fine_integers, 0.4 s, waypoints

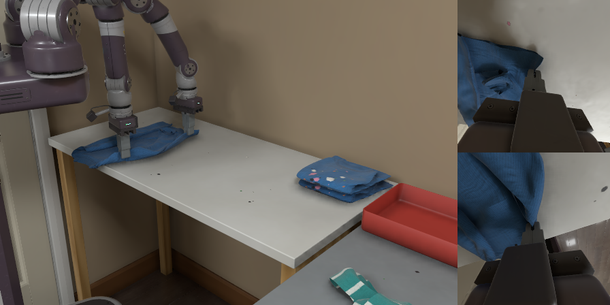R 268 60 31, -1 -2 -100, 10 -99 2, 4. L 525 148 31, 0 -1 -100, 41 -91 1, 3. Base. Camera -129 -1343 624, 44 81 -38, 88 -48 0
26765,6048,3064,31208,1633,-98,422,52525,14849,3103,30660,6499,14,250,0,0,0

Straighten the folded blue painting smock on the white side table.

25960,8282,6069,30226,4461,68,406,51720,17248,6057,30044,4625,215,320,-3,2,5
